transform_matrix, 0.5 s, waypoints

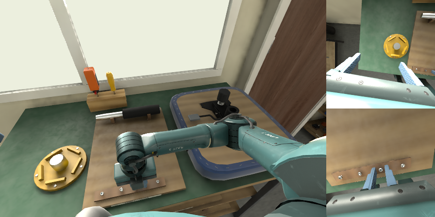R 330 -43 34, 1 -1 -100, -17 -99 1, 24. L 474 291 278, 29 8 -95, -29 -94 -17, 110. Base. Head -23 42. Camera 107 -33 552, 69 -29 -66, -39 -92 0
right matrix: 0.985 -0.170 0.006 0.330 -0.170 -0.985 -0.009 -0.043 0.008 0.008 -1.000 0.034; gripper: 0.024
left matrix: 0.914 -0.286 0.288 0.474 -0.321 -0.944 0.082 0.291 0.248 -0.167 -0.954 0.278; gripper: 0.110
base: 0.000 0.000 0.000
head: -0.398 0.725

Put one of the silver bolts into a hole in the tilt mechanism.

right matrix: 0.985 -0.170 0.007 0.330 -0.170 -0.985 -0.009 -0.043 0.008 0.008 -1.000 0.034; gripper: 0.000
left matrix: 0.913 -0.287 0.290 0.474 -0.322 -0.943 0.082 0.291 0.250 -0.168 -0.954 0.278
